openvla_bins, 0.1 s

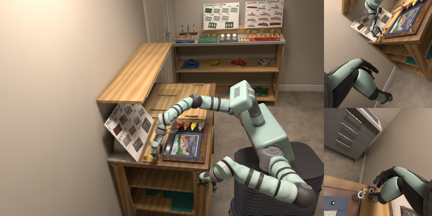R -21 259 1535, 10 84 53, -67 45 -60, 24, tips 13 21 105, 20 57 105, 5 57 105. L 202 362 1234, 10 84 53, 85 21 -49, 41, tips 13 -2 104, 12 -76 105, 5 -37 62. Base. Camera 1085, -10 -84 -53

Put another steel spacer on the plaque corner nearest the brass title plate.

129 130 130 128 128 128 76 128 128 128 128 128 128 128 128 128 128 128 128 128 128 128 132 128 128 128 128 128 128 128 128 128 128 128 128
